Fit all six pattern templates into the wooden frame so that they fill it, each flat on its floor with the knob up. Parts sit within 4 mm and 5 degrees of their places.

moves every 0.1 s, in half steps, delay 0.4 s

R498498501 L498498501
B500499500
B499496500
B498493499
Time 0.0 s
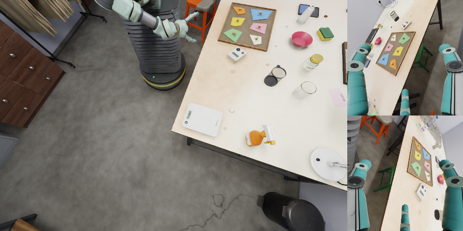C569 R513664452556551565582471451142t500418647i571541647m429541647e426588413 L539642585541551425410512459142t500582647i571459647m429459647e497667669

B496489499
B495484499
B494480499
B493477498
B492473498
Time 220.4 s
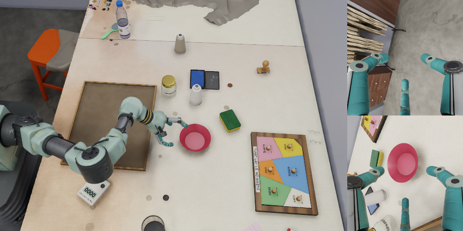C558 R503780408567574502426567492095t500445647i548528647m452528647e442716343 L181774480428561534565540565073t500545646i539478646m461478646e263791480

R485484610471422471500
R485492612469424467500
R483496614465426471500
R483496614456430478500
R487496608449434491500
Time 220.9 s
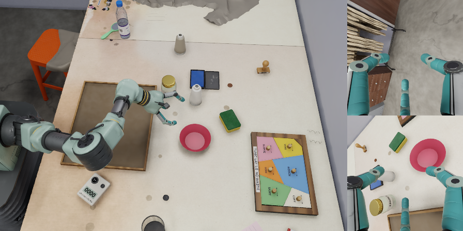C558 R501768427570569517446567450094t500445647i548528647m452528646e443710351 L181774481428561533565540565073t500545646i539478646m461478646e263791480

R490494598444442502500
R493496585443450514500
R492496575446456522500
R493498567448460525500
R492500561451462529500
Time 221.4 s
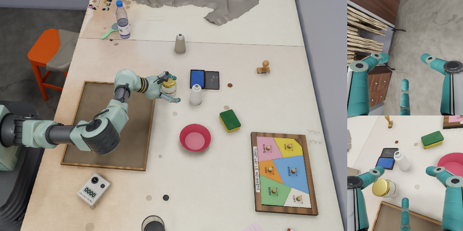C558 R499768449567569529484551415094t500445647i548528647m452528646e448707365 L181774481428561534565540565073t500545646i539478646m461478646e263790480

R494502557453464531500
R493504553457466533500
R493508551461466532500
R493514549463466532500
R492524543471470527500
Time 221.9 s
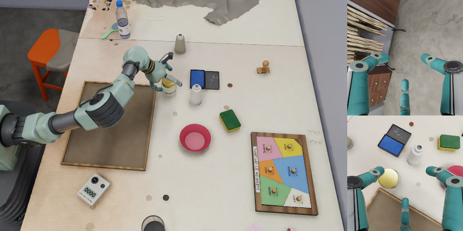C558 R498768462548586516503517401094t500445647i548528647m452528646e449703386 L181774481428561534565540565073t500545646i539478646m461478646e263790480

R493534535478474522500
R494534523487482513500
hold
hold
hold
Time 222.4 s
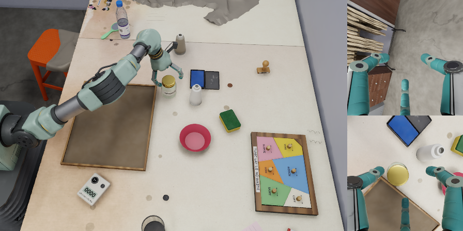C558 R497772471527596502522496402094t500445647i548528647m452528646e448705407 L181774481428561534565540565073t500545646i539478646m461478646e263790480

R498498498500498500500
hold
hold
hold
R498504498
R498516498
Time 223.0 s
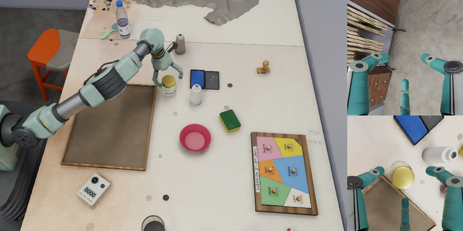C558 R496776472524597501527494404094t500445647i548528647m452528646e448707411 L181774480428561534565540565073t500545646i539478646m461478646e263790480

R498534498
R498548498
R498558498
R498562498
R498558498
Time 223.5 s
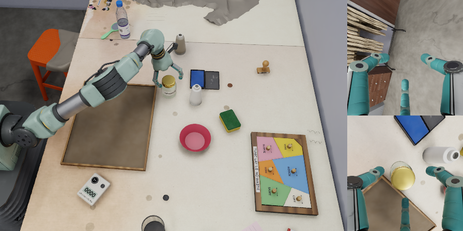C558 R496778472524597501527494404094t500445647i548528647m452528646e449708411 L181774480428561534565540565073t500545646i539478646m461478646e263790480

R498550498
R498538496
R498528496
hold
R498506498500500500500
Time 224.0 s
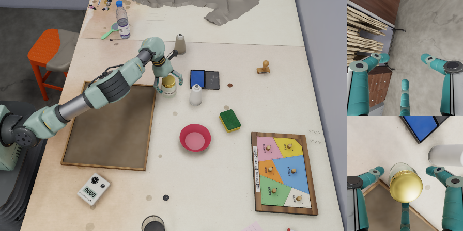C558 R496790473524597500527494404094t500445647i548528647m452528646e451713411 L181774481428561534565540565073t500545646i539478646m461478646e263790480

hold
hold
hold
Rt500502500i496498500m504497500
Rt500503500
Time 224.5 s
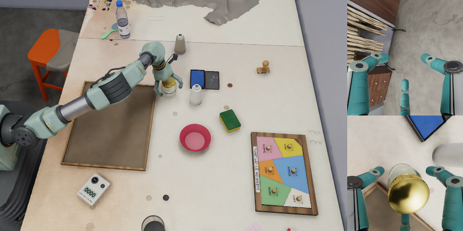C558 R496794472524597500527494404094t500445647i548528647m452528646e452715411 L181774481428561534565540565073t500545646i539478646m461478646e263790480

Rt500503500i495498500m504497500
Rt500503500i496497500m504497500
Rt500503500i496497500m504497500
Rt500504500i496497500m504498500
Rt500505500i496498500m505498500
Rt500505500i496498500m504498500
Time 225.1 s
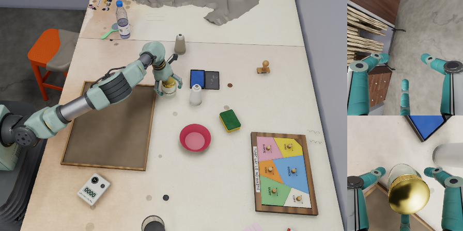C558 R496794472524597500527494404085t500448647i543525647m457525646e452715412 L181774481428561534565540565073t500545646i539478646m461478646e263790480

Rt500505500i496498500m504498500
Rt500505500i496498500m500499500
Rt500505500i496498500m499500500
Rt500501500i499500500m501500500
Rt500506499i492495499m510495499
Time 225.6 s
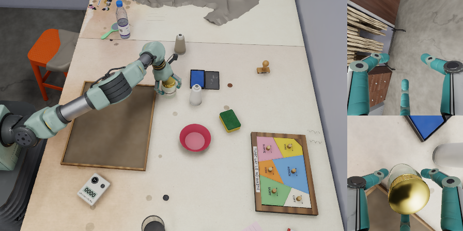C558 R496794472524597500527494404072t500455647i538522647m462522647e452715412 L181774481428561534565540565073t500545646i539478646m461478646e263790480

Rt500512497i485491496m518490496
Rt500516496i479488494m522487494
R498492498t500516496
R498486496m520488494
R497470490e499494492
R496456478i481489494
R495452448
